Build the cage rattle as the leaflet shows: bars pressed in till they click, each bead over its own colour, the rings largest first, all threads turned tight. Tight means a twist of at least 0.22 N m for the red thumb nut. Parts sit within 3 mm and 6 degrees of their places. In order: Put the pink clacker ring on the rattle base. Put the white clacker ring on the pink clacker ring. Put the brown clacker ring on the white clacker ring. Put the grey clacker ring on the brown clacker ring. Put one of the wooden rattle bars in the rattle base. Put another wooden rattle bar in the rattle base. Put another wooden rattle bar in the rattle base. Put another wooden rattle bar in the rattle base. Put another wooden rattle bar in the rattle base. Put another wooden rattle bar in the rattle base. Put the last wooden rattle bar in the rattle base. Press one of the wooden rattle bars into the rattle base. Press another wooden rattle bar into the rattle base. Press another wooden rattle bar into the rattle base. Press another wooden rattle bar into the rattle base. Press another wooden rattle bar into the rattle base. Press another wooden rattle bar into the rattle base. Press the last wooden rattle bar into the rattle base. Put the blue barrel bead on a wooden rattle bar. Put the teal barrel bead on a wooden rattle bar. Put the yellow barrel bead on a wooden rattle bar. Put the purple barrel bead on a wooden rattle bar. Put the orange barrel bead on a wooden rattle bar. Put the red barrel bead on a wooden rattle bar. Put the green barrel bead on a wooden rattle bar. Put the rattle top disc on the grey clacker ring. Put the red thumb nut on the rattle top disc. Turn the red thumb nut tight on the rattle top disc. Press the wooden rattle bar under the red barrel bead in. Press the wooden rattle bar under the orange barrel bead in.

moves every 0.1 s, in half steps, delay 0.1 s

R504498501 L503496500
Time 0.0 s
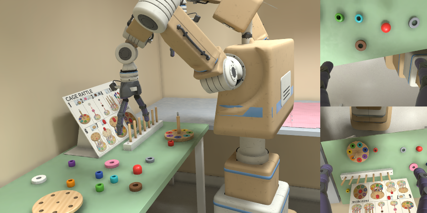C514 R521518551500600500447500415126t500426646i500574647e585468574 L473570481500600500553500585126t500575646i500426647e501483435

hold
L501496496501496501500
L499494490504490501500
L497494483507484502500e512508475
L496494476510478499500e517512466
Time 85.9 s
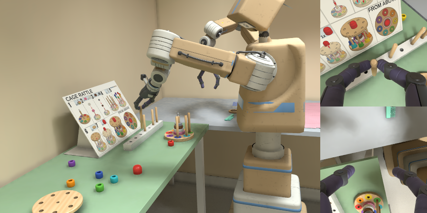C514 R562572640500600500579500439060t500462646i500538646e612488656 L478578571457571556579500561006t500512646i500489646e504507481

L614516517499500501500
L609526517497500503500
L593538515
L569548511
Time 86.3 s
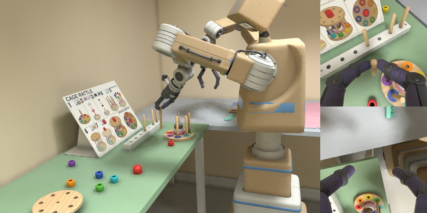C514 R562572640500600500579500439060t500462646i500538646e612488656 L500583575456571555579502561006t500512646i500489646e509505495

L542542503
L518520499
L507504496
hold
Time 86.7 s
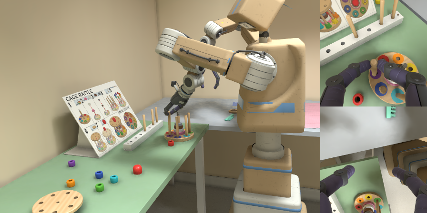C514 R561572640500600500579500439060t500462646i500538646e612488656 L505589576456571555579502561006t500512646i500489646e510508501

hold
hold
hold
L500498500
hold
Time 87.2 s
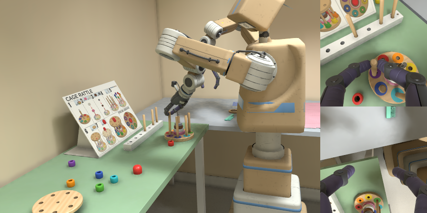C514 R562572640500600500579500439060t500462646i500538646e612488656 L505589576456571555579502561006t500512646i500489646e510508501

hold
hold
L497500500503500497500
L493504501506500494500
L493508498506500494500
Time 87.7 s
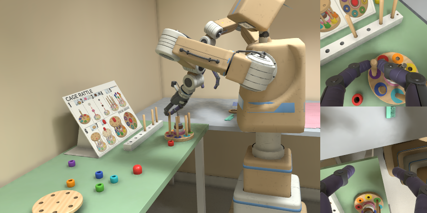C514 R562572640500600500579500439060t500462646i500538646e612488656 L505590577457571555579501561006t500512646i500489646e509510499

L497510497
L503512497
L503510497
L501510499
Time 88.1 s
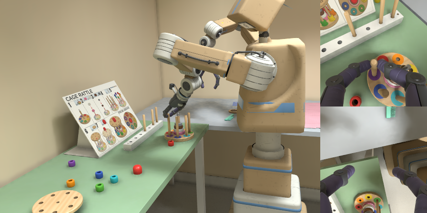C514 R562572640500600500579500439060t500462646i500538646e612488656 L504592577458571557579498561006t500512646i500489646e508512499

L501510499
L503506497
hold
hold
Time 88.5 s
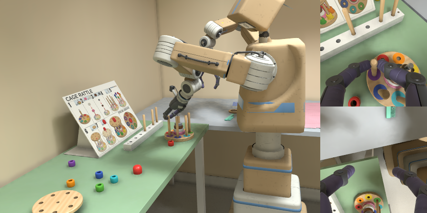C514 R562572640500600500579500439060t500462646i500538646e612488656 L504594577458571557579498561006t500512645i500489646e508514499

Lt500490495i500514494
Lt500492497i500511496
Lt500497499i500504499
Lt500501500i500499500
Lt500503500i500497500
Lt500505500i500495500
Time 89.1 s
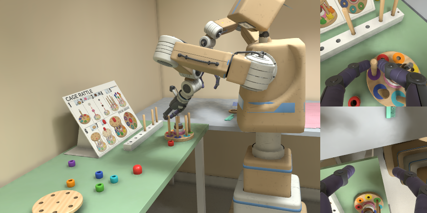C514 R562572640500600500579500439060t500462646i500538646e612488656 L504594577458571557579498561010t500514646i500487646e507514499

Lt500506500i500493500
Lt500504500i500495500
hold
L500490497
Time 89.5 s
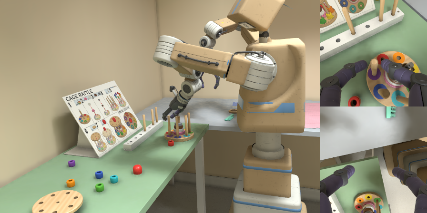C514 R562572640500600500579500439060t500462646i500538646e612488656 L504594577458571557579498561022t500520646i500482646e507514499

L499458499
L490424504
L460422519e507456479
L425442537t500502500i500498500
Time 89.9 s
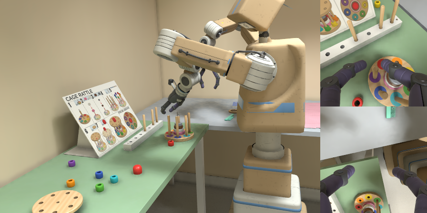C514 R562572640500600500579500439060t500462646i500538646e612488656 L501583579458571557579498561022t500520646i500481646e509506496

L400480550499500501500
L395518549
L405536545500500503500
L423536536
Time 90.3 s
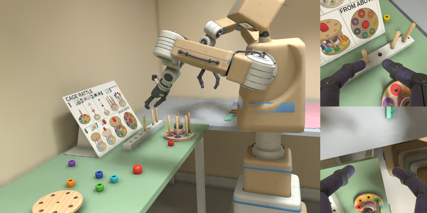C514 R561573640500600500579500439060t500462646i500538646e612488656 L479584590458572556579499561025t500522646i500480646e508513499

L459520518
L484508504
L500500497
hold
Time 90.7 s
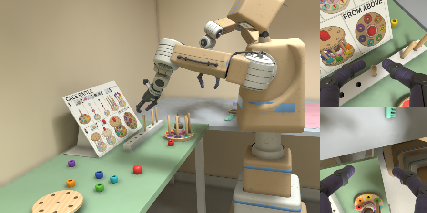C514 R562572640500600500579500439060t500462646i500538646e612488656 L474587592457571556579500561026t500522646i500479646e508516501

L503500497
L503514497
L501530499
L500536497
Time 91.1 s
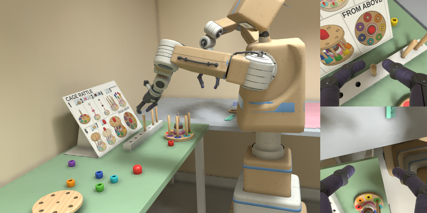C514 R562572640500600500579500439060t500462646i500538646e612488656 L474591592457571556579500561026t500522646i500479646e508518502

L501532496
L501518496
hold
hold
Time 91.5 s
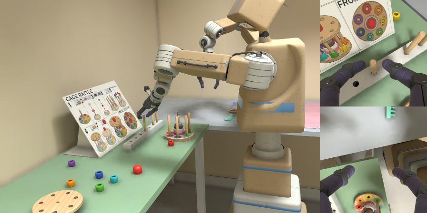C514 R562572640500600500579500439060t500462646i500538646e612488656 L474595592457571556579500561026t500522646i500479646e507521502

L503496497
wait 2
Lt500496500i500504500
hold
Lt500496500i500504500
Lt500496500i500505500
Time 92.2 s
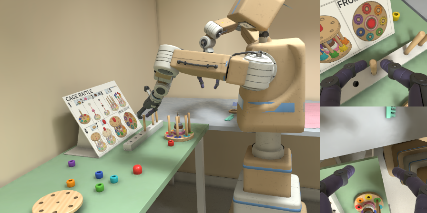C514 R562572640500600500579500439060t500462646i500538646e612488656 L474595592457571556579500561018t500518646i500483646e507521502

Lt500496500
Lt500496500i500505500
Lt500496500i500505500
Lt500496500i500505500
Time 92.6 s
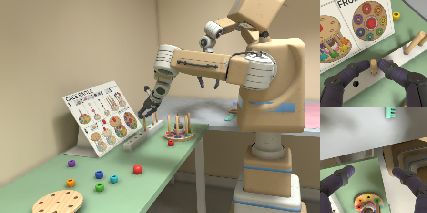C514 R562572640500600500579500439060t500462646i500538646e612488656 L474595592457571556579500561010t500513646i500487647e507521502

Lt500497499i500505498
Lt500494497i500511495
Lt500490495i500516492
Li500515493
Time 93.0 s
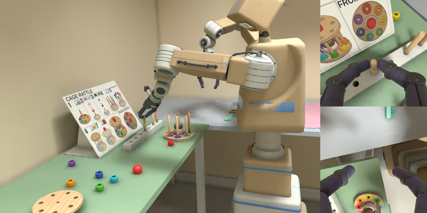C514 R562572640500600500579500439060t500462646i500538646e612488656 L474595592457571556579500561007t500512646i500489646e507521502

L503478497t500489496i500516493
L503444497
L521426493499500501500t500490496
L558434488
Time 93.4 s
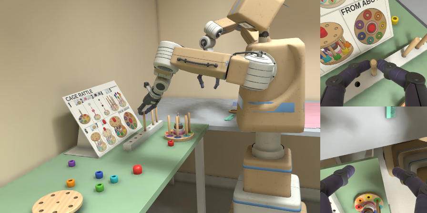C514 R561572640500600500579500439060t500462646i500538646e612488656 L475587592457571556579500561006t500512646i500489646e508515501

L595460483
L618488480499500501500
L616518482
L596544484497500500500e521506541
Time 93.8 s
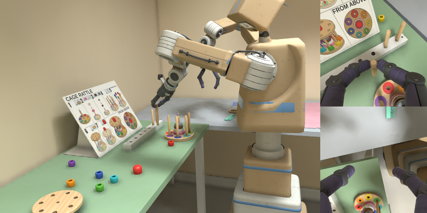C514 R562572640500600500579500439060t500462646i500538646e612488656 L497583589456570556579501561006t500512646i500489646e511509503

L562546490
L527524493
hold
hold
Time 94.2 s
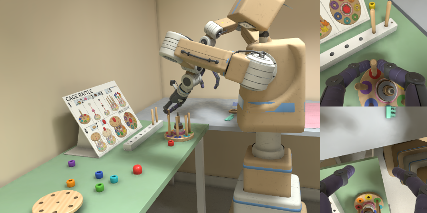C514 R561572640500600500579500439060t500462646i500538646e612488656 L504590588456571555579502561006t500512646i500489646e513511508

hold
L496500501501500499500
L493502504503500497500
L494506503503500497500
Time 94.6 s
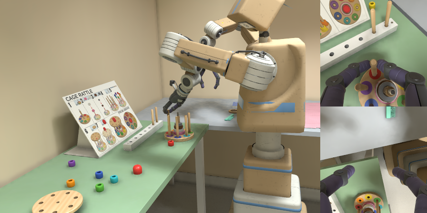C514 R562572640500600500579500439060t500462646i500538646e612488656 L504590588457571556579500561006t500512646i500489646e512512507

L500508500
L503510497
L503512497
L501512496
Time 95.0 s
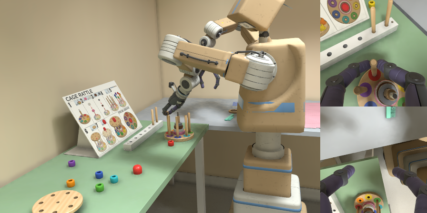C514 R562572640500600500579500439060t500462646i500538646e612488656 L503593589457571556579499561006t500512646i500489646e512514507

L500510497
hold
L503500497
hold
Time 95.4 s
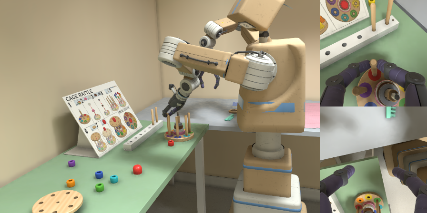C514 R562572640500600500579500439060t500462646i500538646e612488656 L503594589457571556579499561006t500512646i500489646e512515508

hold
Lt500492497i500512495
Lt500497499i500504499
Lt500501500i500499500
Lt500503500i500497500
Lt500505500i500495500
Lt500507500i500493500
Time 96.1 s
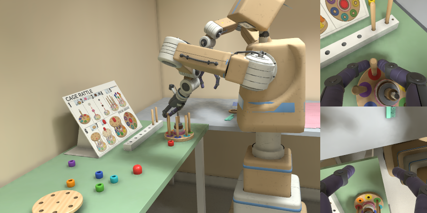C514 R561572640500600500579500439060t500462646i500538646e612488656 L503595588457571556579499561013t500515646i500486647e512515508

Lt500504500i500495500
hold
R497498497501496501500t500506500i500494500 L500490497
R476502493503478509500t500512500i500488500e484510504 L500460494
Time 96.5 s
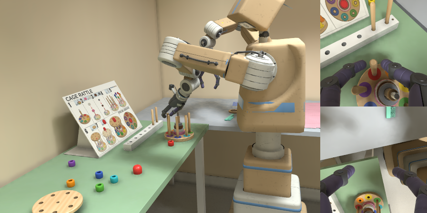C514 R561573640500600500580500440057t500463646i500537646e612488656 L503594588457571556579499561022t500519646i500481647e512515507

R449508488504454516500t500512500i500488500e473518507 L499426484
R420514483510432524500t500511500i500488500 L489412455
R401518479515416530500t500503499i500496499e455526505 L481418423500498500500
R390520476522408534500t500503500i500497500 L476434395499490496500
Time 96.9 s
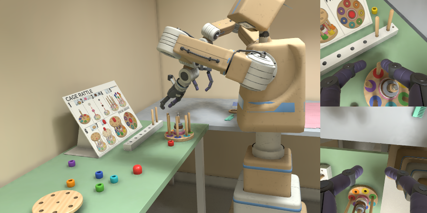C514 R545576637484599503597516481030t500476646i500524646e604492657 L501578580457571556579499561022t500519646i500481647e510504497

R393520479526410533500t500503499i500496499 L473456386494482491500
R393520479532410533500t500507499i500490498 L473470381490476490500
R391520480539412534500t500500501i500499500 L472478377490474490500
R391520480546414533500t500504500i500494499e445538492 L471486375490474490500e503478414
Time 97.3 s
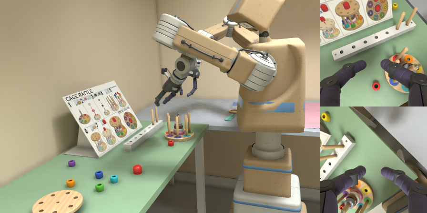C514 R522581634460592506582533546020t500481645i500518645e594496655 L495572556454576547569498572022t500519646i500481647e509496478

R390520479550416532500t500498501i500503502e444542488 L471492375490474490500e505486411
R391520480555420530500 L471496375490476490500e507498407
R397520480556426529500i500504501e446548485 L471498375492478491500e508508403
R410518482553438526500e454548487 L472500374492478491500e513514398
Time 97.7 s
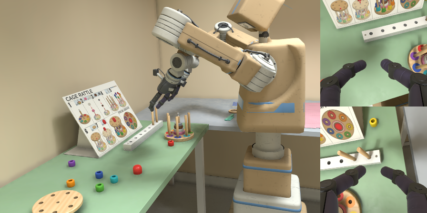C514 R499585630439579509536517592024t500479646i500520647e582504651 L489571530452581535556498583022t500519646i500481647e511495458

R428514486544452522500 L472502374492478491500e518522398
R459506492527472513500 L472502377492480491500e524528401
R489498497 L473502384492480491500e530524410
L479502401493484493500e532516433
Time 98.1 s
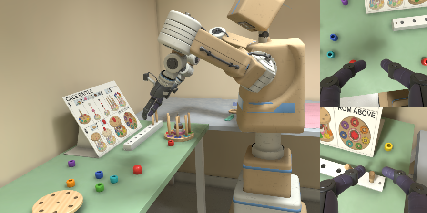C514 R489587628430571510513500599025t500479646i500521646e577509649 L483572504453585524544499590022t500519646i500481647e516500436

L485500428496488496500e526512452
L492498460496492499500e510508479
L497498486
hold
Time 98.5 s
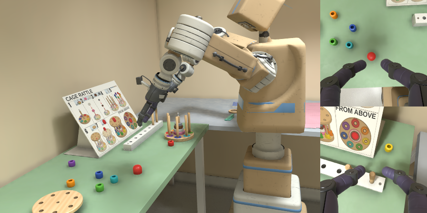C514 R489587628430571509513500599025t500479646i500521646e577509649 L480572494454587520538500592022t500519646i500481647e520502429

hold
hold
hold
L504496501
R504496501 L506496503
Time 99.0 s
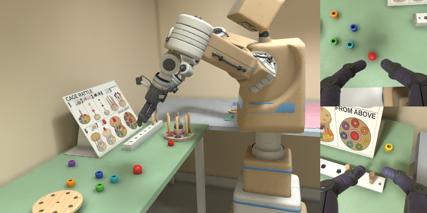C514 R489587628430571509513500599025t500479646i500521646e577509649 L480572494454587519538500592022t500519646i500481647e520502430

hold
hold
L501496501
hold
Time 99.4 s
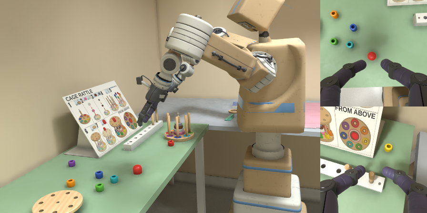C514 R489587628430571509513500599025t500479646i500521646e578509649 L480572494454586519538500592022t500519646i500481647e520502430

R501506499
R501522496e493532507
R503534494e490546510
R504536499e493538507
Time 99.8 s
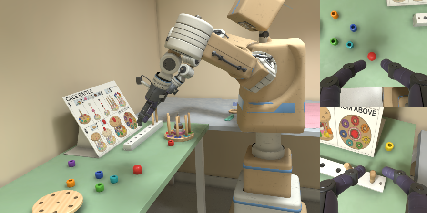C514 R489592627430571509513500599025t500479646i500521646e577514651 L480572494454587519538500592022t500519646i500481647e520502430

R503526500
hold
hold
hold
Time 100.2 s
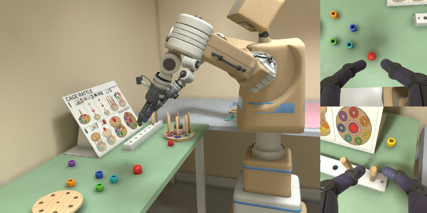C514 R489595627430571509513500599025t500479646i500521646e576516651 L480572494454586519538500592022t500519646i500481647e520502430

Rt500505500i500495500
R503498500
Rt500505500
Rt500505500i500495500
Rt500505500i500495500
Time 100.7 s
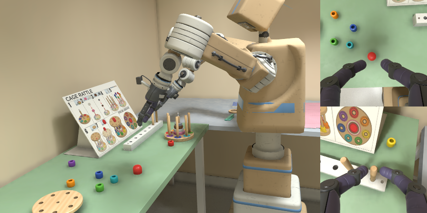C514 R489595627430571509513500599015t500484646i500516646e576516651 L480572494454587519538500592022t500519646i500481647e520502430

Rt500505500i500495500
Rt500505500i500495500
Rt500503499i500494498
Rt500507496i500488494
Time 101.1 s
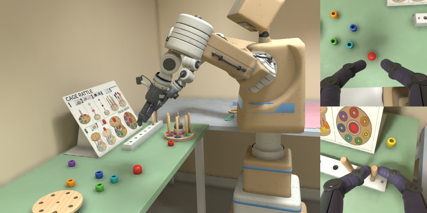C514 R489595627430571509513500599008t500489647i500513647e576516651 L480572494454587519538500592022t500519646i500481647e520502430

Rt500510495i500483492
R503480500t500510495i500485493
R503450500t500511495i500485493
R510432493
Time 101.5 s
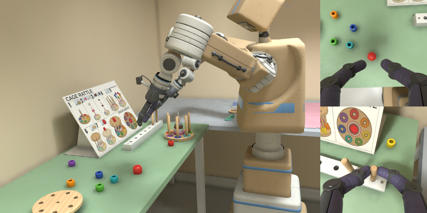C514 R489591627430571509513500599006t500489646i500512646e577514651 L480572495454587519538500592022t500519646i500481647e520502430

R526432481
R544446465500492500500
R561474451501480499500
R576498437501466499500
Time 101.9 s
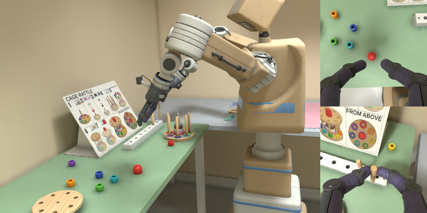C514 R497581620429571505507500600006t500489646i500512646e582507652 L480572494454587519538500592022t500519646i500481647e520502430

R584512432503458497500e535506530
R590522429501454496500e532510527
R590530426501456496500e524518524
R582532432500462497500e512526519
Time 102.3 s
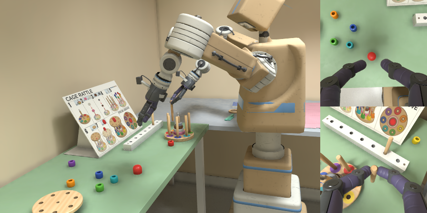C514 R515585605432572485477498597006t500489646i500512646e588508658 L480572495454587519538500592022t500519646i500481647e520502430

R570528443500470497500e507522513
R550518460500480500500
R526508481500490500500
hold
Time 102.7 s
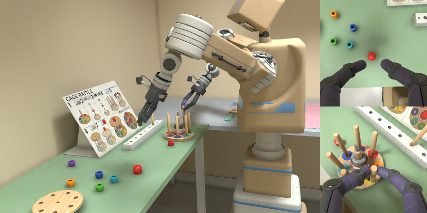C514 R525589597435572476462497593006t500489646i500512646e589511659 L480572495454587519538500592022t500519646i500481647e520502430

hold
hold
hold
R499500496496500501500
R496504493493500504500
